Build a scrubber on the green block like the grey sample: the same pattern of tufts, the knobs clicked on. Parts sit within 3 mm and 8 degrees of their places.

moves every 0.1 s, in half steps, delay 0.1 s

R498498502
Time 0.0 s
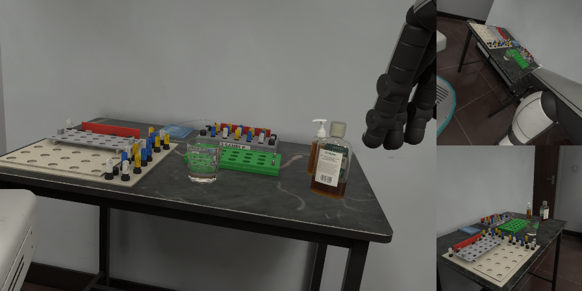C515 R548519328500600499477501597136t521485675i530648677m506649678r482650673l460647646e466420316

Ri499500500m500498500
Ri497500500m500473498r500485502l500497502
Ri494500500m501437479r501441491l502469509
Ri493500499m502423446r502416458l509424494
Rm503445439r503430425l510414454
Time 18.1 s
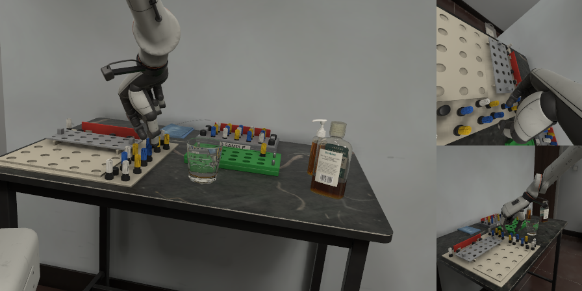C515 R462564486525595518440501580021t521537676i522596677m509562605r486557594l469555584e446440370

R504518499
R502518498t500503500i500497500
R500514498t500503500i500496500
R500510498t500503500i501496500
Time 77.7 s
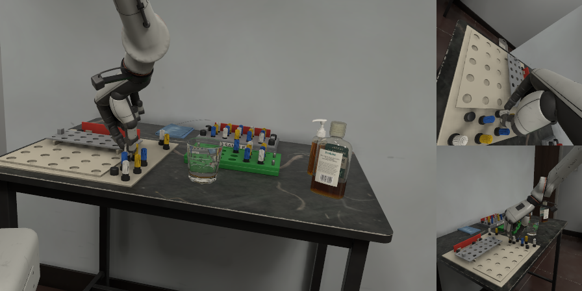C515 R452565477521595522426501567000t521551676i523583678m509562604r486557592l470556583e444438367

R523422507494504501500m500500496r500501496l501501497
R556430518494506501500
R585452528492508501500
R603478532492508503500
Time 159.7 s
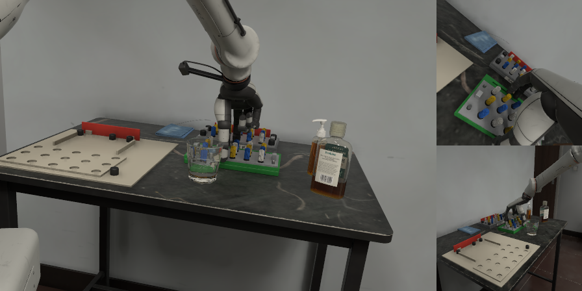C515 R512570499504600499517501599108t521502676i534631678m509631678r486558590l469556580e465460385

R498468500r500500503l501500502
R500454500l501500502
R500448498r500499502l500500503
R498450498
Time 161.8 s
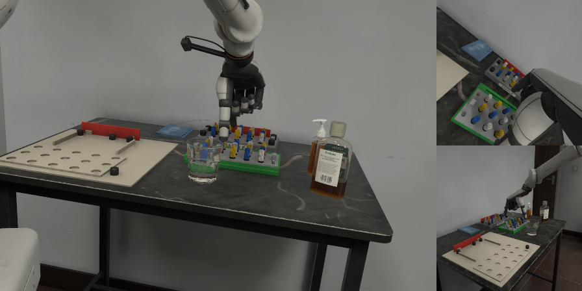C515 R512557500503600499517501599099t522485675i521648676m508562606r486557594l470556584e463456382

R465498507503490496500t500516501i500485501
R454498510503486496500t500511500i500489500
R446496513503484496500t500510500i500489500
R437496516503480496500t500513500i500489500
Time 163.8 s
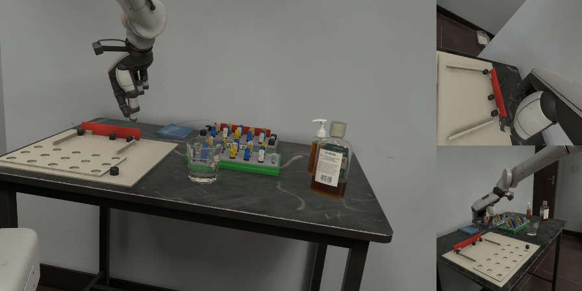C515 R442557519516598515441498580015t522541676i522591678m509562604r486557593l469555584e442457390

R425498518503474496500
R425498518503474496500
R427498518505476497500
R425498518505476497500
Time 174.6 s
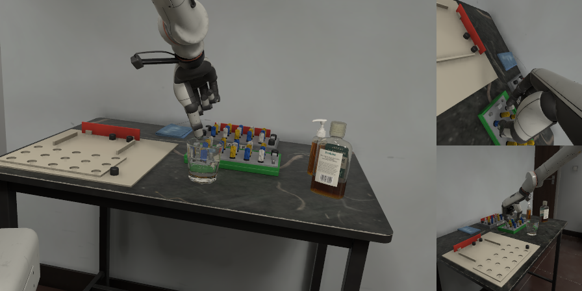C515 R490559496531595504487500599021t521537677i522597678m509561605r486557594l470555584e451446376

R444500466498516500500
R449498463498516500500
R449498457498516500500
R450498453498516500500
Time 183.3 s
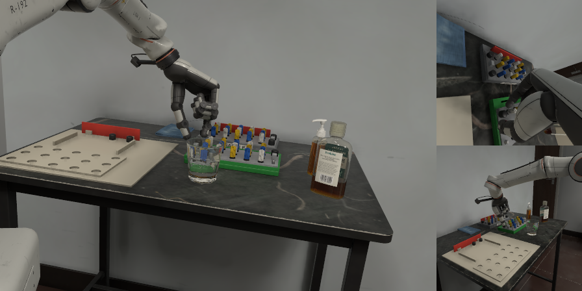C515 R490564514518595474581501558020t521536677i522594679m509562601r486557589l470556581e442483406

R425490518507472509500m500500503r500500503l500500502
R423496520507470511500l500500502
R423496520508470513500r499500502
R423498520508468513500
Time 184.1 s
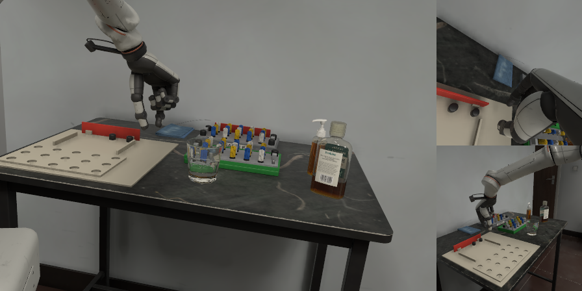C515 R457562524511599489547504588022t521536677i522597679m509562605r486557594l470555584e435469399

R425496520508470513500
R427498520508470513500
R431500519508472513500
R441502516507476511500
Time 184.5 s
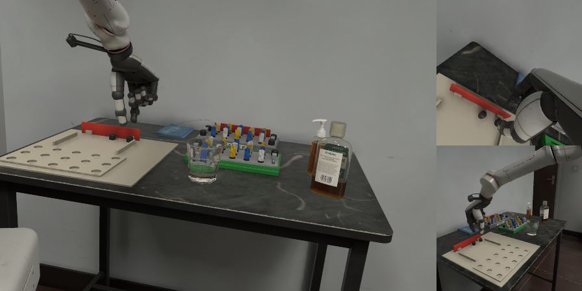C515 R438563529503600497523502597022t521536677i522597679m509562605r486557594l470555584e432467398

R458504512505486509500
R475508507503494505500
R490504503
hold
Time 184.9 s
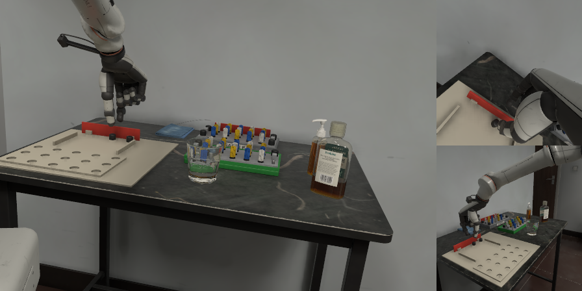C515 R431564531501600499516501599022t521536677i522597679m509562605r486557594l470555584e432469399

hold
hold
hold
R500504500500502500500t500504500i500495500
R502508502t500506500i500493500
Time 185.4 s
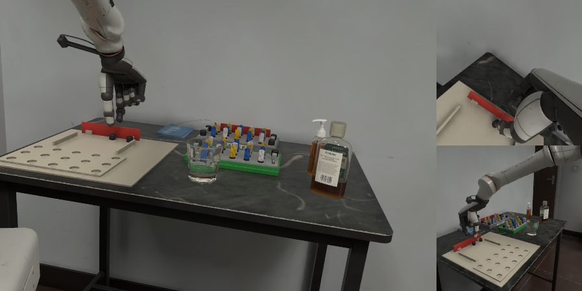C515 R431564531500600499516501599022t521536677i522597679m509562605r486557594l470555584e432469399

R502512502t500506500i500492500
R502514500t500505500i500492500
R502514500t500505500i501492500
R500512498t500505500i501492500
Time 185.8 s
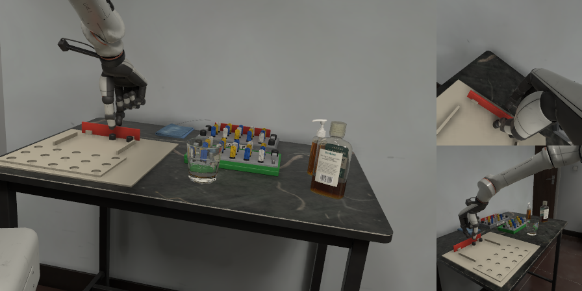C515 R432567532500600499517501598009t521544677i522587679m509562605r486557594l470555584e432471401

R500510498t500505500i501492500
R500510498t500505500i501492500
R500506498t500505500i501492499
Rt500505500
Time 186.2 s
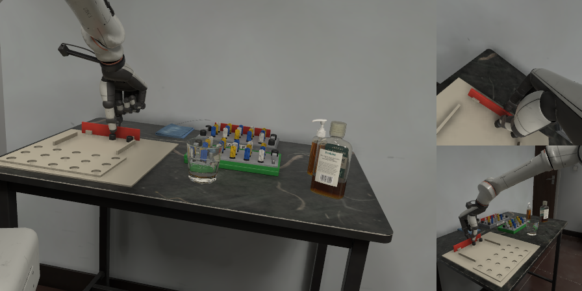C515 R432570532500600499517501598000t521549677i523579679m509562605r486557594l470555584e432472401

Rt500505500
Rt500503499i501495499
Rt500507497i501490497m500500497r500500497l500501498
Rt501511496i503485495m500499495r500500496l501501496
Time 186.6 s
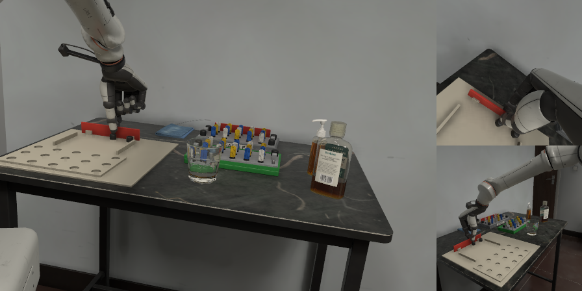C515 R432570532500600499517501598000t522553677i523576679m509562605r486557594l470555584e432472401

Rt501512496i503485495r500500496
Rm500500495r500500496l501501496
Rm500500495r500500496l501501497
R498498498r500500496l501501497
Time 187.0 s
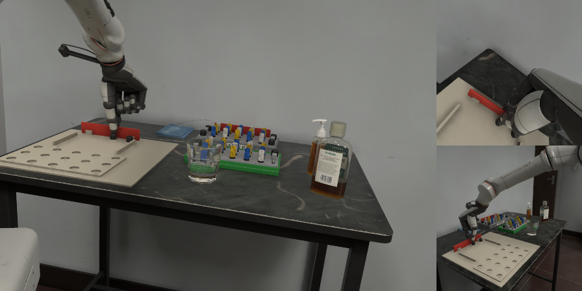C515 R432570532500600499517501598000t522553676i524574679m509561600r486557589l470556580e432472401

R498486498m500500496r499501496l500501497
R500468498m500500496r499501496l500501497
R511442495500500500500
R527430494498502500500i501486495m500501496r500501496l500501497
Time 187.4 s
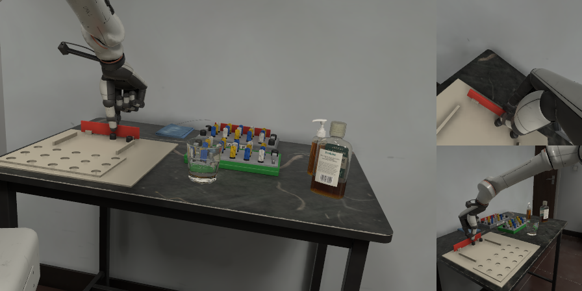C515 R432566532500600499517501598000t522553676i525574679m509561593r486558583l470558575e432469400

R560446488
R591476484496502499500
R608494480496502499500t502512496m500502499r500502499l500501499
R610496479496502499500
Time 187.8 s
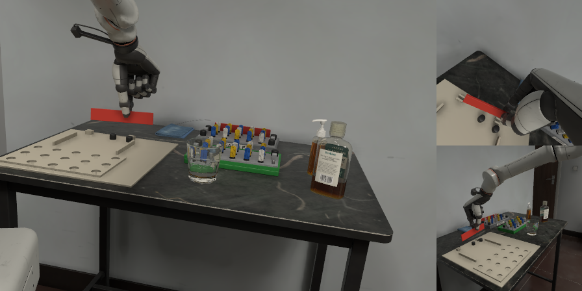C515 R444557530501600497519502598000t521553676i523574679m509562590r486559580l469559573e436466398

R610496477496502499500
R608496478496502497500
R608498480496502497500
R606498480496502497500
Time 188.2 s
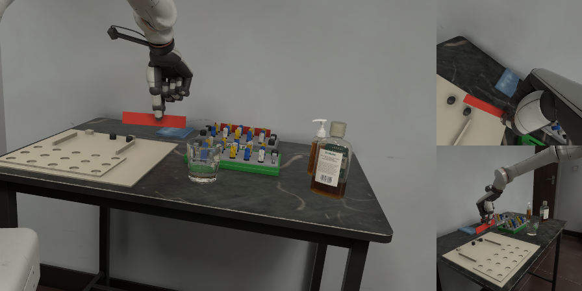C515 R468557526502600495520505598000t521553676i523574679m509564589r486560580l469560572e446466396

R608498478496504497500
R606498478496504497500
R604498480496502497500
R606498478496502497500
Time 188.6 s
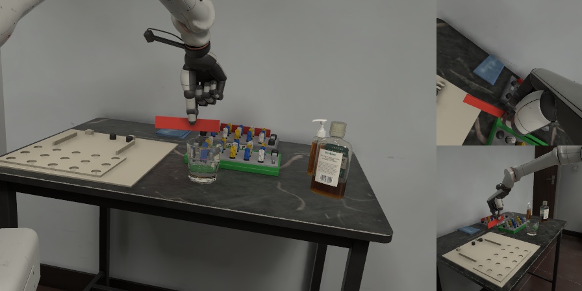C515 R491557521503600492522508597000t521553676i523574679m509564589r486560580l469560572e456470396

R606496478496502497500
R602498480496502497500
R589506482t503512497r499501499
R571514485
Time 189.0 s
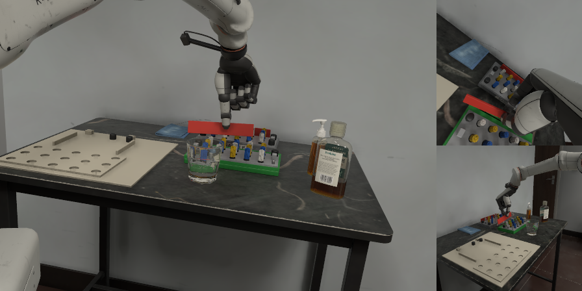C515 R517557516504599488524511597000t521553676i523574679m509564589r486560580l469560572e468482397

R542520490500502498500
R517520494
R502512498
hold
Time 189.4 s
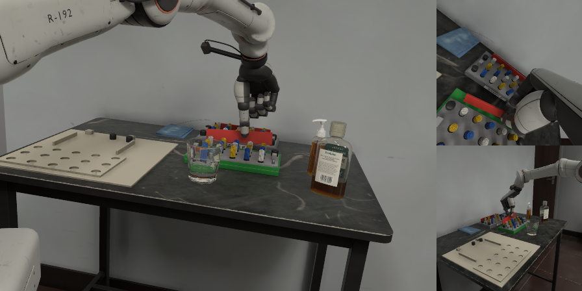C515 R525561515504599488524511596000t521553676i523574679m509564589r485561579l469560572e471486398

R498496498
hold
hold
hold
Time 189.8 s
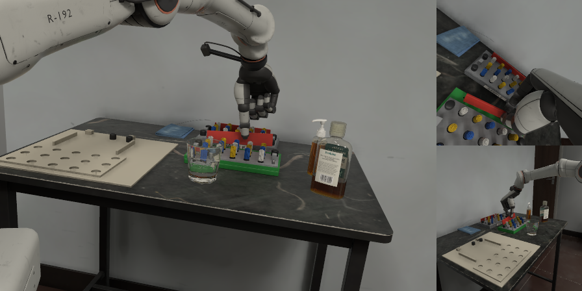C515 R525562515504599488525511596000t521553676i523574679m509564589r485561579l469560572e471486398

R498500498500502500500
R498504500498506500500
R496508501498510498500
R496508501498508498500
R498506500
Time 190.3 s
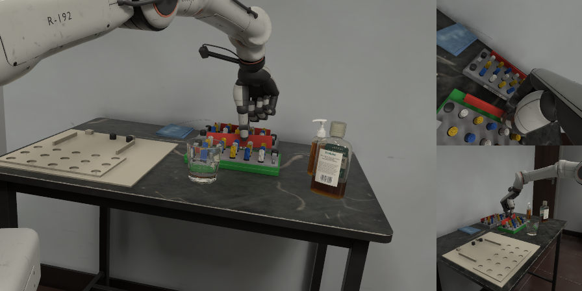C515 R524564515504599487530512595000t521553676i523574679m509564589r485561579l469560572e470487398

R498504498
R498500500
R498498502
R498500502
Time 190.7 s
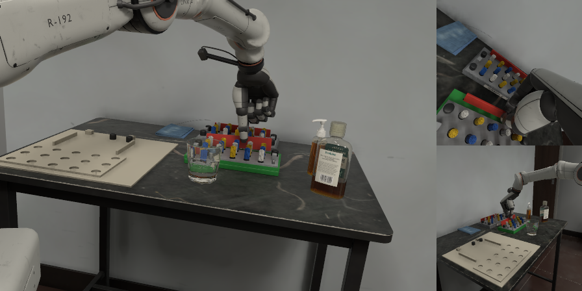C515 R524565516504599486530512595000t521553676i523574679m509564589r485561579l469560572e470489399

R498502500504500501500
R497502495508500501500
R497500492512500502500
R495500491514498500500
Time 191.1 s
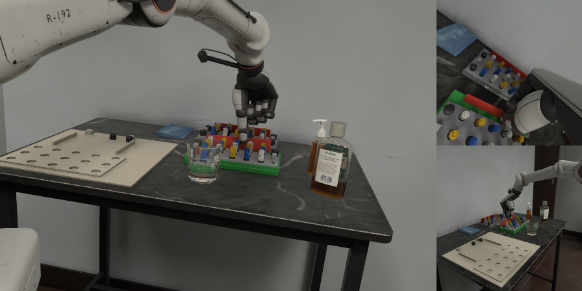C515 R524566516504600491530507595000t521553676i523574679m509564589r485561579l469560572e470483397

R497504490514500502500
R499504490514500504500
R501504492512500504500t504512496
R501502492510500503500
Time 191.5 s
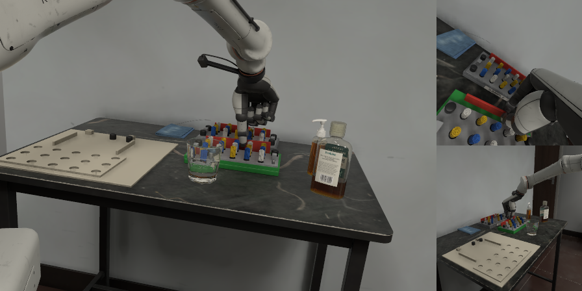C515 R524567515502600501529499596000t521553676i523574679m509564589r485561579l469560572e470476393

R501504492510500503500
R501504494510500501500
R501504494
hold
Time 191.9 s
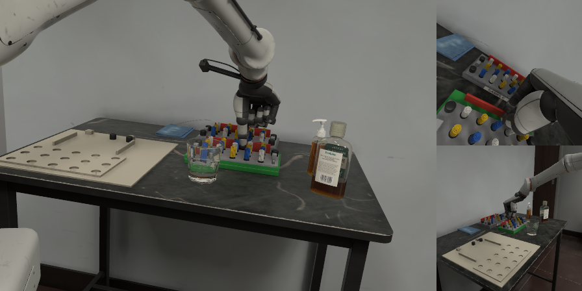C515 R524568514501600507529493596000t521553676i523574679m509564589r485561579l469560572e471473391

hold
Rt503509497i502489496
R498504498t501504499i501496499
Rt500499500i500501500
R498500498
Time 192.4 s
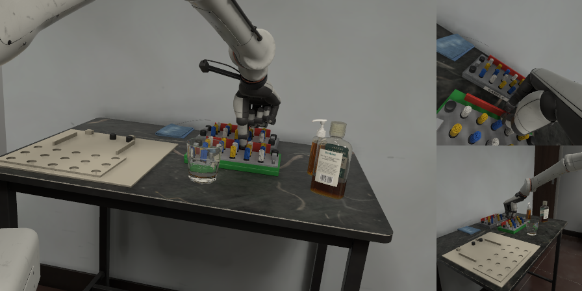C515 R524568514501600507529493595000t521553676i524575679m509564589r485561579l469560572e471473391

Rt500498500i499502500
R499496496t500499499i499504500
R499486496t500496500i498513502m500499502r500499501l500499501
R500474498t501493500i498517500m500499507r500498506l501497504
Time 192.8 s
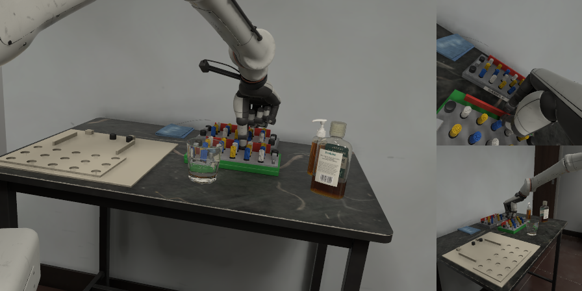C515 R524568514501600506529494596000t521549676i524573678m509564589r485561579l469560572e471473391

R500464498t501492500i498518499m500499508r500498505l502496506
R498466498t500498500i499510499m500499505r500498509l501498505
R498480498t500502500i500500499m500497506r500500506
Rt500505500i501495500m499499507r500500505l500500502
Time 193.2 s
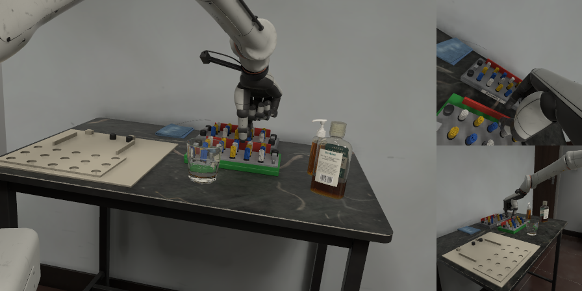C515 R524562514501600506529494595013t522543676i522590678m509563597r486558586l469556578e470471390

Rm499500507r500500503l501500502
Ri500498500m500501503r500500503l501500502
Rm500501502l501500502
R498496498t500498501i499503500r500499502l500500502
